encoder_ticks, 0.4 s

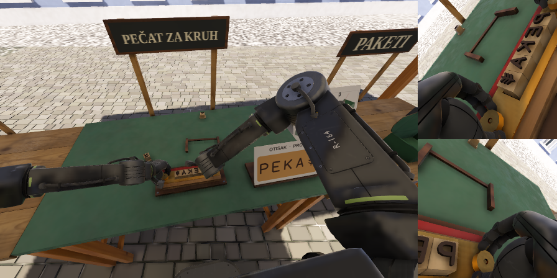R joints 100 15 -137 110 52 -71 141, 480 -102 47, 0 0 -100, 86 -51 0, 26, tips 10 21 104, 21 58 105, 6 61 105, -8 33 51, -18 33 45. L joints 84 43 -117 114 34 -45 72, 480 107 47, -2 0 -100, -89 45 2, 25, tips 14 -21 104, 21 -58 105, 6 -60 105, -8 -33 51, -18 -33 46. Torso joints 801. Base. Camera 133 -13 611, 68 -13 -73, -19 -98 0
3183,2224,495,3300,2635,1237,3653,26,10,21,104,21,58,105,6,61,105,-8,33,51,-18,33,45,3006,2542,717,3341,2432,1537,2866,25,14,-21,104,21,-58,105,6,-60,105,-8,-33,51,-18,-33,46,801,0,0,2048

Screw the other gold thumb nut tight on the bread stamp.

3154,2456,518,3348,2354,1604,3080,28,12,21,104,20,58,105,6,59,105,-8,34,54,-18,33,49,3009,2388,710,3326,2477,1156,3403,27,13,-21,104,20,-58,105,6,-59,105,-8,-33,53,-18,-33,48,801,0,0,2048
